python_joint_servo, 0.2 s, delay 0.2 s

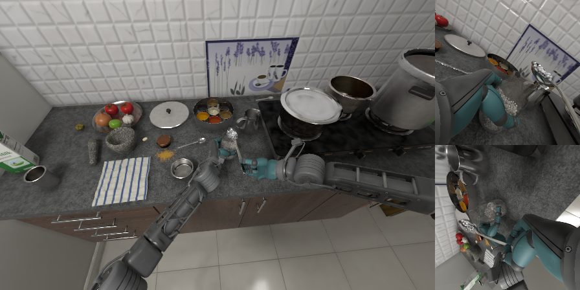R joints 62 80 -84 123 -104 18 -27, 515 -195 141, 48 87 2, 31 -15 -94, 0, tips 18 40 107, 19 52 108, 7 46 63, -10 43 56. L joints 44 -4 -62 60 -9 -24 125, 651 -224 60, 25 -89 -38, -96 -27 0, 65, tips 16 -7 125, 20 -87 127, 4 -87 125, -13 -88 122. Torso joints 409. Base. Camera 231 -24 656, 58 -19 -79, -32 -95 0
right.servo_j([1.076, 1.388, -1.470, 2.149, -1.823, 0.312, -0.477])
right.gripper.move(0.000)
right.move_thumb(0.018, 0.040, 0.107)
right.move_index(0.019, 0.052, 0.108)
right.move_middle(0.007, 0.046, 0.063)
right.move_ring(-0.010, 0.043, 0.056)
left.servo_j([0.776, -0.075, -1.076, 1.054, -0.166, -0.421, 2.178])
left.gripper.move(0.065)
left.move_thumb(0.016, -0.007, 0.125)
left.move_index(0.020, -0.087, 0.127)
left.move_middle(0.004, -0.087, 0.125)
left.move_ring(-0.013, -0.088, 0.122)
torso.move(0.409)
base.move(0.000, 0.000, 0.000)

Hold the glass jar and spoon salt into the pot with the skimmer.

right.servo_j([1.076, 1.387, -1.470, 2.149, -1.825, 0.311, -0.476])
right.move_thumb(0.021, 0.057, 0.096)
right.move_index(0.023, 0.036, 0.095)
right.move_ring(-0.011, 0.043, 0.055)
left.servo_j([0.776, -0.074, -1.076, 1.054, -0.163, -0.420, 2.179])
left.gripper.move(0.050)
left.move_thumb(0.018, -0.044, 0.118)
left.move_index(0.020, -0.075, 0.127)
left.move_middle(0.004, -0.069, 0.123)
left.move_ring(-0.013, -0.083, 0.122)
